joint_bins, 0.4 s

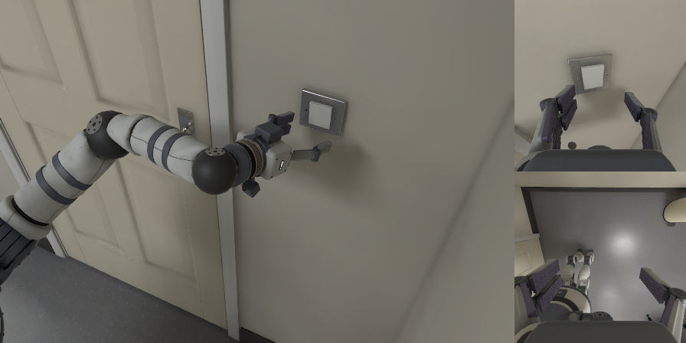R joints 170 38 68 84 -45 -113 46, 345 -220 1127, 0 0 -100, 0 -100 0, 120. L joints 163 47 50 74 49 94 -102, 494 571 1193, 29 91 -31, 95 -31 0, 80. Torso joints 397. Camera 695 -58 1788, -29 62 -73, 90 43 1

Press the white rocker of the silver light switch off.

128 128 128 128 128 128 128 255 117 138 147 113 114 119 110 53 128
